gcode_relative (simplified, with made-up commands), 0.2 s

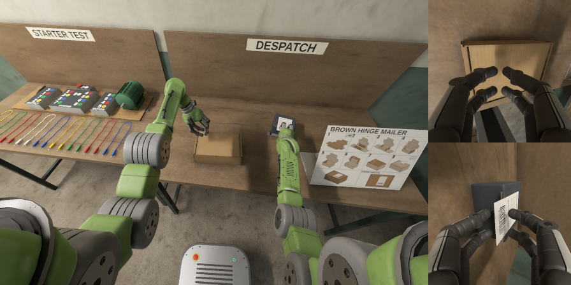R 728 -358 878, 84 -28 -47, 45 -15 88, 26, tips 18 -21 147, 18 21 147, -18 21 146, -18 -21 147. L 644 82 946, -3 -41 -91, -2 -91 41, 6, tips 18 11 147, 18 -11 146, -18 -11 147, -18 11 147. Base. Camera 109 3 1558, 61 3 -80, 5 -100 0

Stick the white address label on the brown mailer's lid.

T1 G91 G1 X0.0 Y-0.3 Z0.0 A-0.5 B0.0 C0.0 S26.2
T2 G91 G1 X0.0 Y0.0 Z0.0 A0.0 B0.0 C0.0 S6.6
